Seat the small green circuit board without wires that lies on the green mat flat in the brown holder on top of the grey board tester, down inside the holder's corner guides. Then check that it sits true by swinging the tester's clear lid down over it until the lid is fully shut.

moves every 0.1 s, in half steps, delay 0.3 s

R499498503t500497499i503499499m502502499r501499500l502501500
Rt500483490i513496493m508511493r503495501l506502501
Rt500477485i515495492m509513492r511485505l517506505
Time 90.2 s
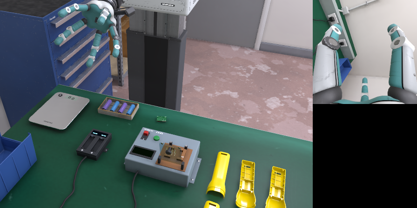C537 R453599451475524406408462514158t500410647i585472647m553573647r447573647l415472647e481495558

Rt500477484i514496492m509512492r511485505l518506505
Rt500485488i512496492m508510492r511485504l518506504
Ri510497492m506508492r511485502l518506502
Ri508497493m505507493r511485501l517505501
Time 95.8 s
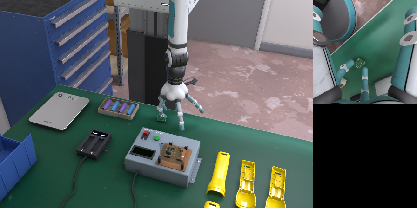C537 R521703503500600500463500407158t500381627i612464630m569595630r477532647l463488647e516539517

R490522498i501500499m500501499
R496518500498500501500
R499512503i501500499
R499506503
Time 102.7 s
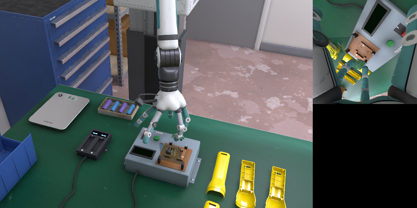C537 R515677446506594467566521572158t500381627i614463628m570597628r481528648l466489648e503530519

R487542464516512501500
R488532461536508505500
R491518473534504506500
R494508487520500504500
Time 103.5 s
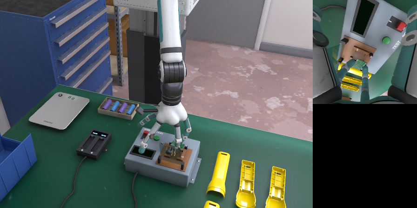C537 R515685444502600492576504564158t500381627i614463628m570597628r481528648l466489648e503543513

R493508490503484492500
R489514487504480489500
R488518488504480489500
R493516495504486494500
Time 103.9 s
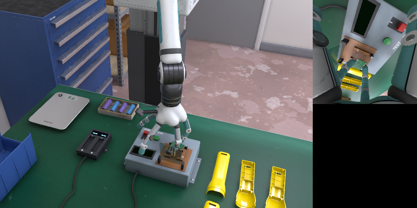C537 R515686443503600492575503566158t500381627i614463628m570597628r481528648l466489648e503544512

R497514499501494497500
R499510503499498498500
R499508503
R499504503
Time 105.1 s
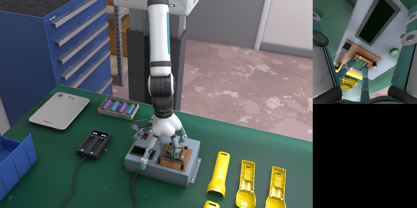C537 R513693441511599496564496576158t500381627i614463628m570597628r481528648l466489648e499552509

Rr499502500l499500500
hold
Rr499501500
Rr498501500l498500500
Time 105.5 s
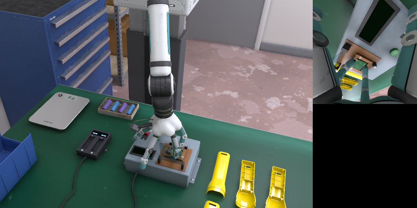C537 R513693441511599496565496576158t500381627i614463628m570597628r480530648l464488648e499552509

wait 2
R499490503i498500502m499498502r497503498l500500499
R499482503r495505498
R501468506494498501500m499498501r495505498l500500499
R501458511487498504500r499501499
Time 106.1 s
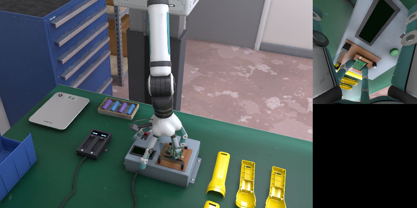C537 R513692441511599496564496576158t500381627i614463628m570597628r478531648l461488648e499552509

R502442508480498505500r501498500
R502430504479496503500
R501422493478496504500r502498501
R500424478478496506500
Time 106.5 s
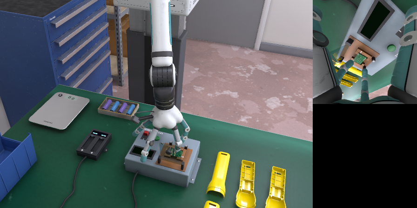C537 R513685442509599489564503577158t500381627i612463629m568594630r474535646l462488647e500545511

R498434459480496505500
R495448445484498503500
R493472436
R494494438496500502500
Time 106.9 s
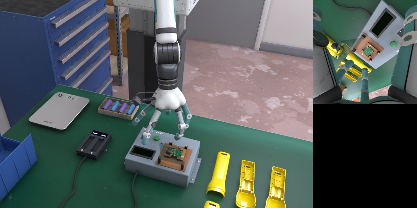C537 R513669438506596473561518577158t500381627i612463630m568593630r476533647l462488647e501531518

R494522456
R496540478
R499544498
R501534511
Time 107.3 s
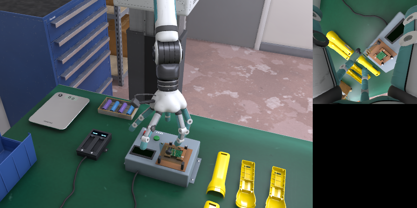C537 R512665424504595468560523577158t500381627i612463630m568593630r476533647l461488647e500533517

R505512524
R510496538
R513488545499500498500
R515492548501500497500
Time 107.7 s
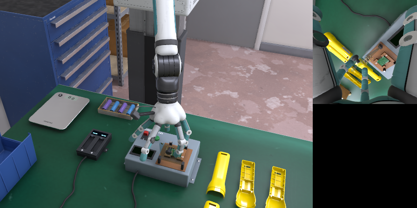C537 R512674423504595468560523577158t500381627i612463630m568593630r476533647l461488647e501540513

R515498553504500498500l499501499
R517504556506500499500
R516512555509500500500
R516520550512500501500l500502499
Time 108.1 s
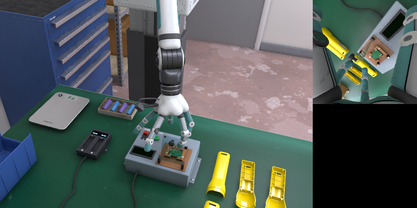C537 R516673434505595468560522577158t500381627i612463630m568593630r476533647l461487647e503533517

R512524543514500502500l501502499
R509526536514500502500l502501500
R507528528510498502500
R506528522507498501500l501499501
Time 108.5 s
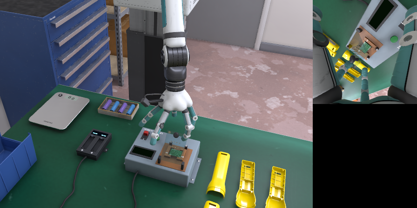C537 R519676444505597475560517578158t500381627i612463630m568593630r476533647l460488646e505532518

R503526516504500500500l500499501
R502522513
R502516508502500499500
R501514506
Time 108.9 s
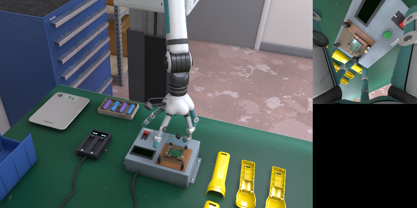C537 R521683449504598482560512579158t500381627i612463630m568593630r476533647l462488646e507536517

R500510504
R500506504
R500504504
R497504504
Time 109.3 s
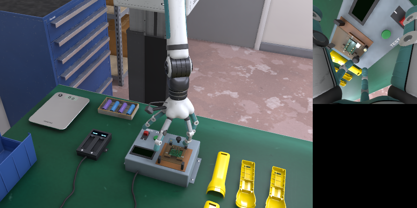C537 R522687451504599483560511579158t500381627i612463630m568593630r476533647l461487647e507539515

hold
hold
R499500503l500499500
hold
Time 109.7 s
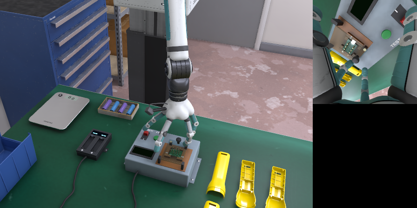C537 R522688451504598483560511579158t500381627i612463630m568593630r476533647l461488647e508540515

R499498503t500513510i471510515m483477514r482525501l466488500
R499486503t500536520i468511517m481473516r475534500l449483496
R498468505t500529518i474509514m485479514r476533499l442481491
R497440513t500516509i493502505m496494505r484522497l473491495
R494416521t500501502r492511498l496499500
R491406536m501502501l507503504
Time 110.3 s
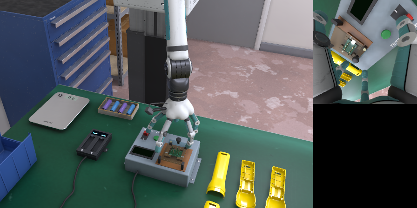C537 R522687451504598483560511579158t500394637i592470642m557578641r463550649l437479649e508539515

R486410549
R486428549l503501502
R490448543
R494468532
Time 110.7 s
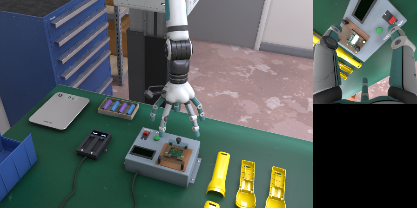C537 R521671456504598483560511579158t500410646i585472646m553572646r447572647l411471645e506525523

R494480521
R496490511
hold
hold
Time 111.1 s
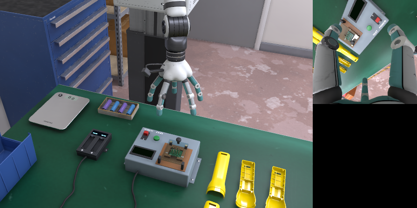C537 R519659465504598483560511579158t500410646i585472647m553573647r447573646l414472647e504513532

hold
hold
hold
hold
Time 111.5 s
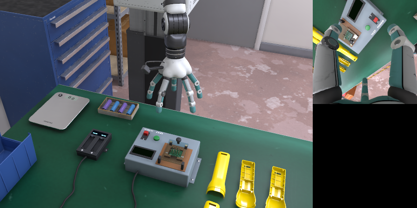C537 R519658466504599483560511579158t500410646i585472647m553573647r447573646l414472647e504512533

hold
hold
hold
hold
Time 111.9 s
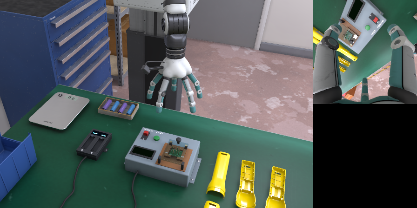C537 R519658466504599483560511579158t500410646i585472647m553573647r447573646l414472647e504512533

hold
hold
hold
hold
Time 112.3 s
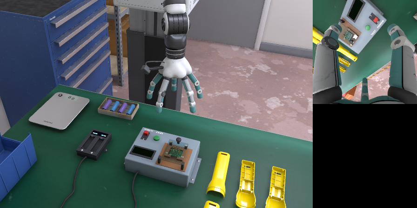C537 R519658466504599483560511579158t500410646i585472647m553573647r447573646l414472647e504512533

done
